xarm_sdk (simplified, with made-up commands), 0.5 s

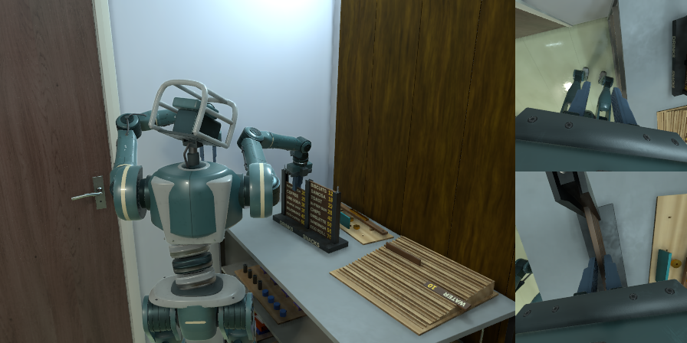R 560 -386 190, 14 9 -99, 52 -85 0, 13. L 416 -11 369, 0 0 -100, 0 -100 0, 36. Base. Camera -1359 -180 918, 95 -2 -32, -2 -100 -1
right.set_servo_cartesian([560.1, -385.9, 190.3, 179.9, -9.6, 31.4])
right.set_gripper_position(99)
left.set_servo_cartesian([415.8, -10.8, 368.5, 180.0, 0.1, -0.1])
left.set_gripper_position(279)
base.move(0.0, 0.0, 0.0)

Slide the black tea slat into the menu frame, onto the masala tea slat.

right.set_servo_cartesian([560.1, -385.9, 211.7, 180.0, -9.6, 31.4])
right.set_gripper_position(161)
base.move(-0.2, -0.1, 0.0)
